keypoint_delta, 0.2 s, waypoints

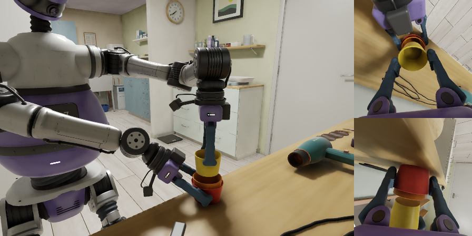R 65 308 483, 82 57 -5, 6 0 100, 75. L 75 210 482, 0 100 0, 6 0 100, 64. Camera 333, 0 25 97, 100 1 0

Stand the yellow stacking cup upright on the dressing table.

R500500500500500505500500496 L505500504499500494500500505
